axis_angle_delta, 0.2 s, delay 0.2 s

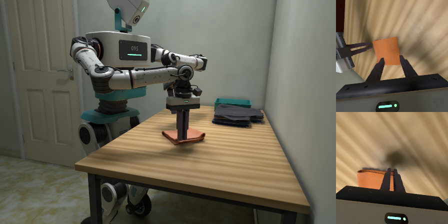R 532 -122 822, 0 0 -100, -49 -87 0, 10. L 412 8 895, 35 -21 -91, -79 46 -41, 56. Base. Camera 997 -857 1120, -58 79 -22, 80 59 2

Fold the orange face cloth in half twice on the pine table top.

right position: -0.3 -0.3 0.9; rotation: 0.00 -0.01 -1.00 9.5; gripper: 1.7
base: 0.0 0.0 0.0
